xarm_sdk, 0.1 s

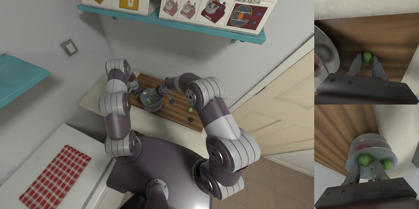R 449 163 147, 15 38 -91, -94 34 -1, 40. L 504 350 38, 13 -5 -99, 35 94 0, 32. Base. Head 18 57. Camera 10 23 770, 51 16 -84, 30 -95 0
right.set_servo_cartesian([448.8, 163.2, 146.8, -179.5, 24.3, -109.9])
right.set_gripper_position(364)
left.set_servo_cartesian([503.7, 350.0, 38.2, -179.9, 8.0, 159.7])
left.set_gripper_position(289)
base.move(0.0, 0.0, 0.0)
head.move(17.6, 57.3)

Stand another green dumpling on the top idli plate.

right.set_servo_cartesian([449.6, 160.0, 167.7, -179.5, 24.2, -109.9])
right.set_gripper_position(455)
left.set_servo_cartesian([504.3, 349.9, 60.7, -179.8, 8.0, 159.7])
left.set_gripper_position(280)
base.move(0.1, 0.0, 0.0)
